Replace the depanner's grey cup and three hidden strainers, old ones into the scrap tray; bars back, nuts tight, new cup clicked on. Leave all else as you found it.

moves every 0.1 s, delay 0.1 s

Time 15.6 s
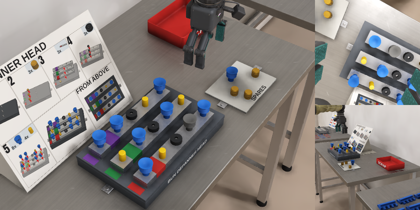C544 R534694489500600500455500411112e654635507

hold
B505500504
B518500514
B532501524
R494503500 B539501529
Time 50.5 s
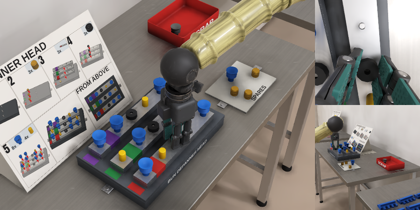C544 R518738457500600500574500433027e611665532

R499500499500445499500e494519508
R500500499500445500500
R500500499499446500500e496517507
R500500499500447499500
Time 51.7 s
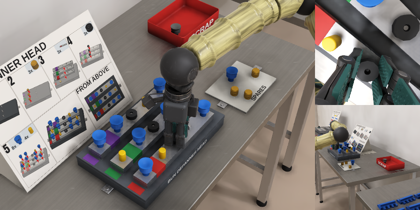C544 R517738457500600500497500600027e606683539

R500501500500491500500
hold
hold
R500501500500501500511
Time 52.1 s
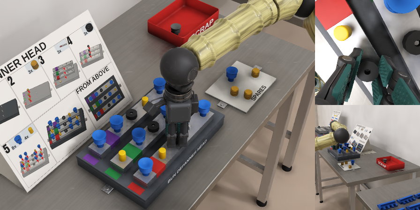C544 R517738457500600500489500599027e606684539

hold
hold
hold
R500499499500507500500
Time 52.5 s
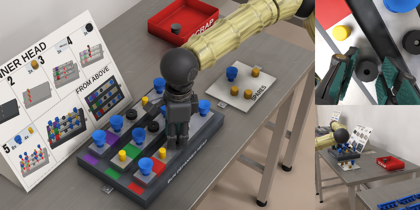C544 R518738457500600500490500599038e606684539

R500499499500526500500e501494498
R500499499500543500500
R500500500500550500500e503489497
R500499500500552500500
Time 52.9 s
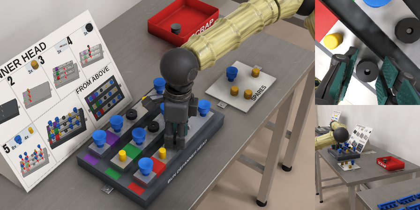C544 R518738457500600500543500590038e607680538

R500500500500552500500e503488496
R500499499500551500500
R500500499500551500500e503487495
R500499499500552500500
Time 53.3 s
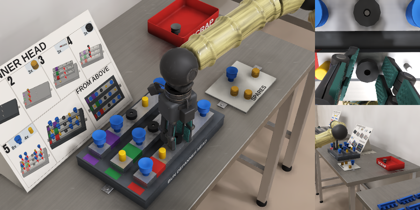C544 R517738457500600499590500544038e609674536

R500500500500552500500e503487494
R500499499501552500500
R500499499500552500500e503486494
R500499499500552500500
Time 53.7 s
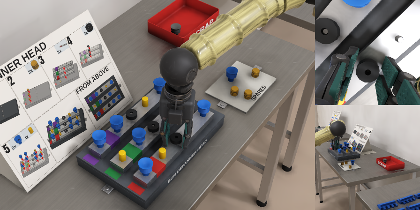C544 R517738457500600500595500467038e610668533

R500500500500554500500e504485493
R500500500500554500500
R500500499500554500500e504482491
R500499499501554500500
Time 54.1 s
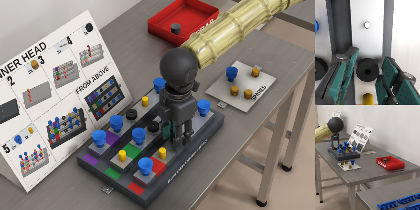C544 R517738457500600500533500406038e612661530

R500499500500554500500e504481489
R500499499500554500500
R501499500500554500500e504480486
R500499499500554500500e504480486
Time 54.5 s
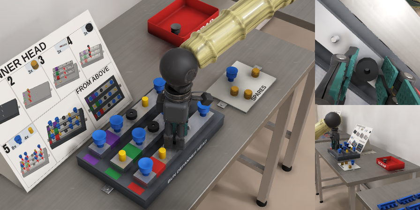C544 R518738457500600500463500407038e614652524

R500500499500554500500e504478484
R500500500500555500500e504476481
R500499499500556500500e504474478
R500499499501556500500e504473476
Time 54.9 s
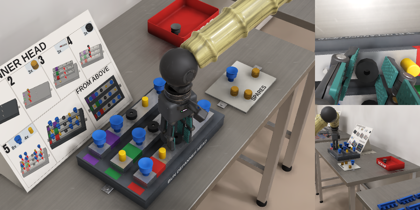C544 R518738457500600499403500474038e616641516

R500499499501556500500
R500499499500540500500e503480480
R500499500500517500479
R500500501500503500500
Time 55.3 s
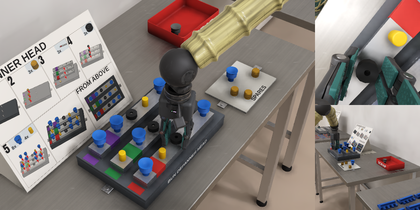C544 R518737457500600500405500530038e616633508

hold
hold
hold
R500500499500483500500
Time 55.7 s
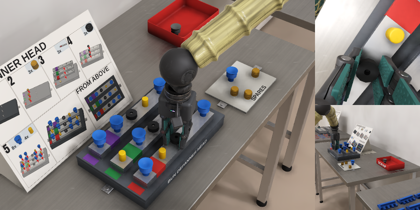C544 R518738457500600500405500531029e616633508

R500499499500460500500e498521522
R500499499500446500500
R500499500500443500500e497529527
R500499500500443500500
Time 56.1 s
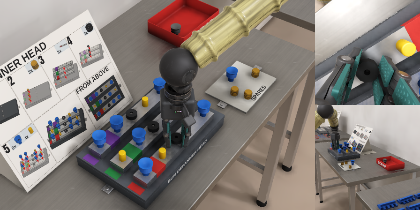C544 R518738457500600501408500462029e615643518

R500499500499445500500e497527521
R499499500499445500500
R499499500500445500500e495524517
R499499500500446500500
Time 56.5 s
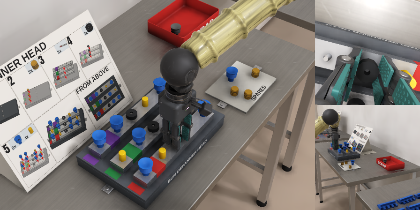C544 R518738457500600500456500410029e614653525

R499498500500446500500e496522514
R499498500500446500500
R499498500500446500500e495520510
R499498499500446500500
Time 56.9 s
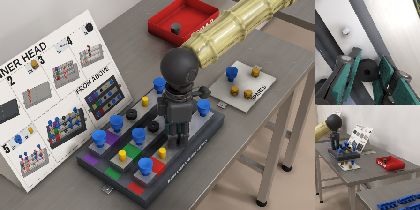C544 R518738457500600500535500406029e612662531

R499498499500446500500e495519509
R499498499500446500500
R499498499500447500500e495516507
R499498499500448500500
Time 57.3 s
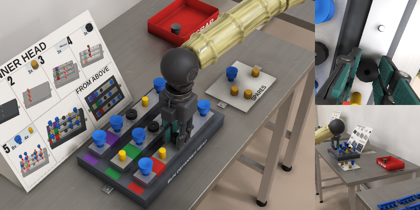C544 R518738457500600500592500460029e610669534

R499498499500448499500e496514506
R500498499500448500500
R500498499500448500500e495515505
R500497499500448499500
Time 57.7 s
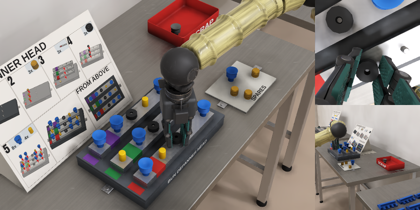C544 R518737457500600500589500545029e609676537

R500497499500448499500e495514504
R500497499500448500500
R500497499500448499500e495512503
R500497499501448499500
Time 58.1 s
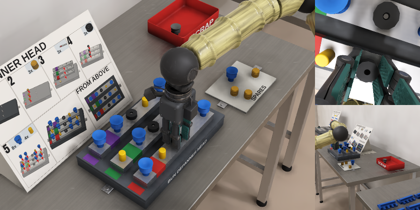C544 R517737457500600500531500595029e607682539

R500497500500455500500e496510502
R500499499500474500500
R501501500
hold
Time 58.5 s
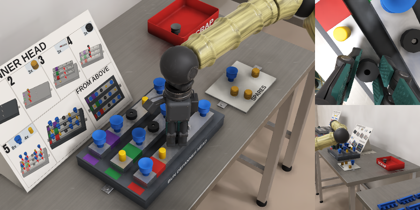C544 R517737457500600500489500599029e606684539

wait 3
R500500500
hold
hold
R500490500
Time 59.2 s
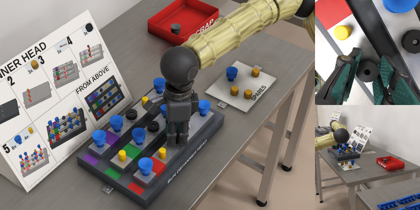C544 R518737457500600500490500599029e606684539

R501478502500501500500
R503469510500505500500e509491500
R504468522500510500500e516494503
R506480539500518499500e526501509
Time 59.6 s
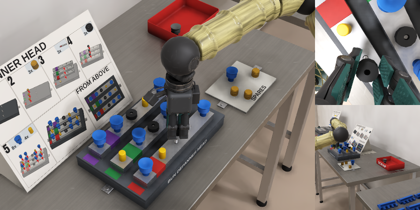C544 R518725462500600500497500600029e611681540

R508494552500525499500e534508513
R509501559501529500500e537511514
R510501560501529500500e536512513
R510501559501529500500e534512511
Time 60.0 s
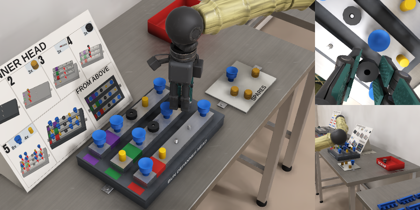C544 R522724486500600499537501593029e626685545

R510501559501529500500e532512509
R510501560501529500500e529512508
R510502558501528500500e526512507
R509509555501527500500e524513506
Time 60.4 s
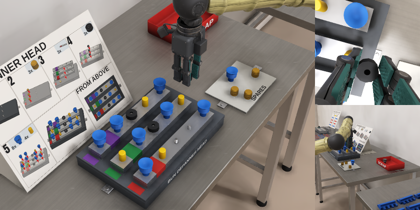C544 R526724509500600499569501573029e639691549

R508519549501524499500e520514505
R505536531501515499500e513517505
R501551511501506500500e508519505
R499552501e505517504
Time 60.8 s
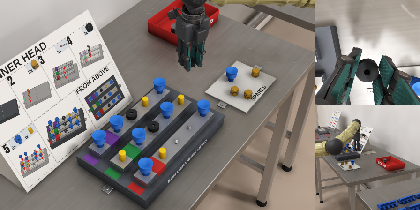C544 R528736526500600499586500550029e645698551

R499543499e503513503
R500529499e502510502
R500518499
R500508499
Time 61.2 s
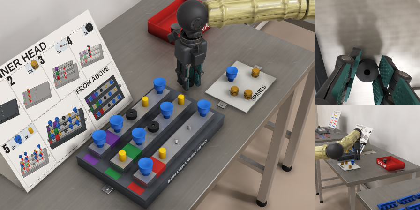C544 R528753526500600500587500550029e646702552

hold
hold
R500501499500500500512
hold
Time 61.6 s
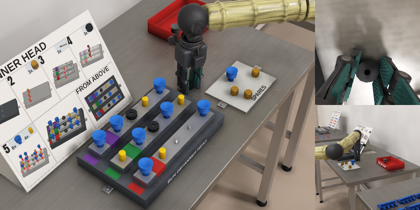C544 R528754526500600500587500550029e646702552

hold
hold
R500491499
R500477499
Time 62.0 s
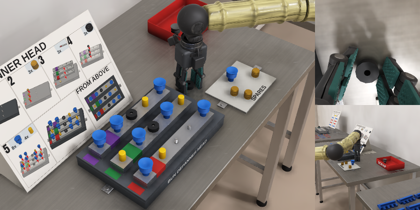C544 R528754526500600500587500550041e646702552

R500459499
R500444499
R499443489500505499515e491480495
R496454471500513499500e485479494
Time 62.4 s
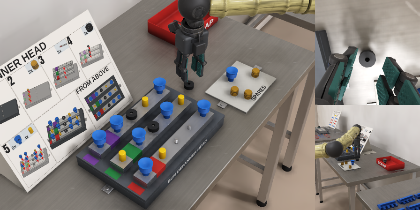C544 R528735526499600500587501549041e645695551

R492472454500521499500e480479493
R490487441501528500500e476479492
R489497435500531500500e473479490
R488500433500532500500e470477488
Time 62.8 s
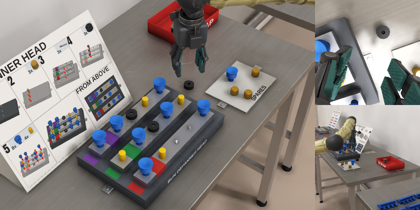C544 R525724505500600501599500517056e635686547

R489500433500532500500e468476486
R489500433499531500500e467473483
R490501435499530500500e467473481
R490501439499529500500e467474480
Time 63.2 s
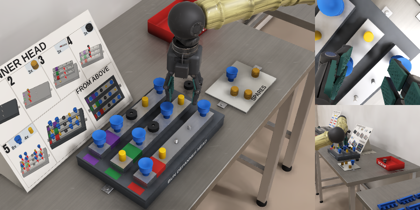C544 R520725473500600501594500465056e620674540

R492504449499524501500e472480482
R494510466499516501500e481490488
R497511483499508500500
R499506494499503500500
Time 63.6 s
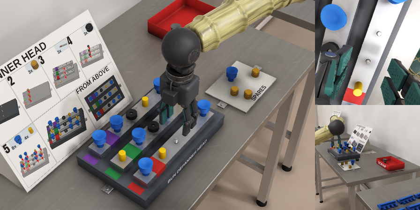C544 R518727458500600501582501443056e611668534

hold
hold
hold
R499512500
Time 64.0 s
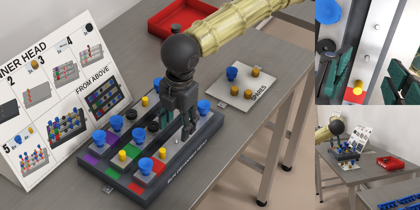C544 R518728457500600500581500441056e611668534

R499524499
R499530499e495512505
R500529500e495513505
R500523500
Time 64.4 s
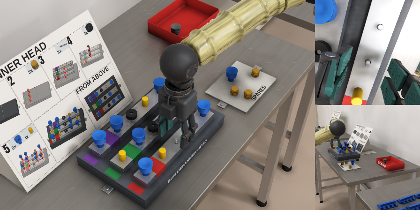C544 R518740457500600500581500442056e609672535

R500515500
R500507499
hold
hold
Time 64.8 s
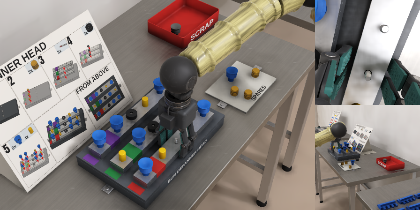C544 R517744457500600500581500442056e609673536

R500500499500500500475
hold
hold
hold
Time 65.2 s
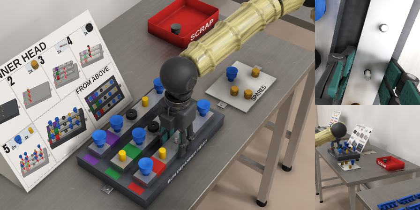C544 R518744457500600500581500442044e609673536

R500498500
R500492500
R500483500
R501473499e504492498
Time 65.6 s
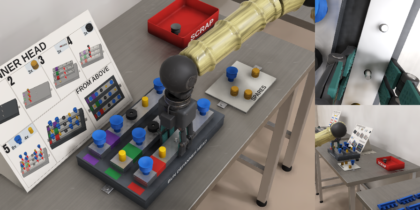C544 R518740457500600500581500442044e609672535

R503467497e505491498
R517474488
R531485476
R539496470e512493500
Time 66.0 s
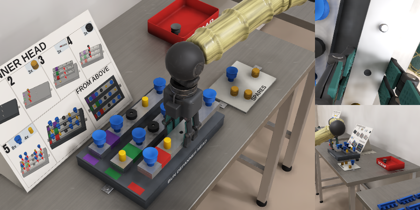C544 R525731452500600500581500441044e613668534

R538507472
R524528483
R509543493e492514505
R501544498e489518506
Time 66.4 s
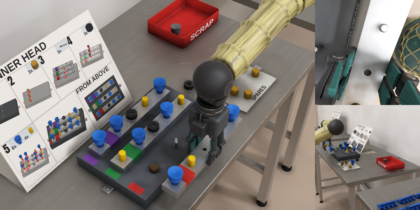C544 R535742444500600500581500442044e613670535

R500534500
R501522499
R501513499
R500506500
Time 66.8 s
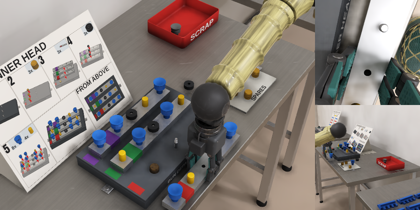C544 R535754444500600500581500442044e611674536

hold
hold
R500500499500500500511
hold
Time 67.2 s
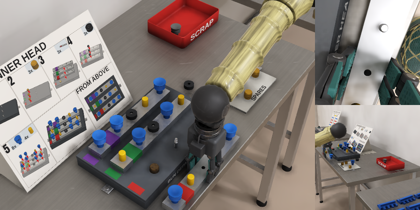C544 R535754444500600500581500442049e611674536

hold
hold
R500498500
R500488500
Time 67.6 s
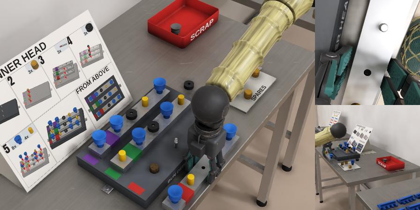C544 R535754444500600500581500442055e611674536

R500474500e507492499
R500458499e509487497
R499449499500500500483e510483495
R490448498e503480490
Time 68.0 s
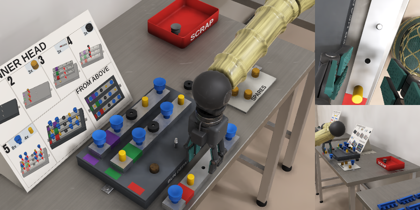C544 R535734444500600500581500441047e614668535

R479454495e491481486
R461472492e474485482
R448490490e460490478
R443502489e456495477
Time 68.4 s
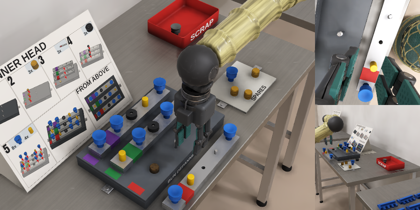C544 R517724441500600500581500441038e605662528

R448507490e459499479
R465513493
R481517497
R493512499
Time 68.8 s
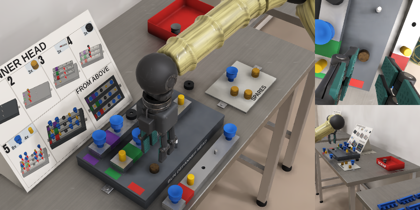C544 R505729439501600500581499441038e592662521

R498504499
hold
hold
R499511500
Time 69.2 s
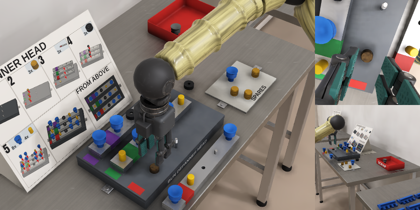C544 R504730438500600500581500441038e592662521

R499522500e495510503
R499527500e494512504
R500526500e494511503
R500520499
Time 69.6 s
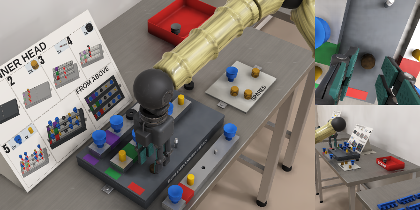C544 R504741439500600500581500441038e589667522

R500514499
R500507500
hold
hold
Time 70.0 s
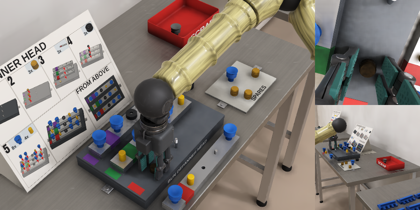C544 R504744439500600500581500441038e589668523

hold
R500500499500500500472
hold
hold
hold
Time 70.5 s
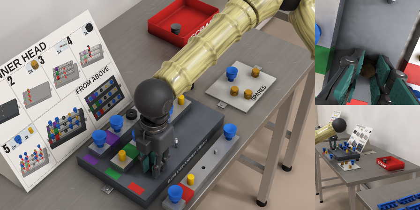C544 R504744438500600500581500441021e589668523

hold
hold
R500494500
R500485500
R500472500e506491498
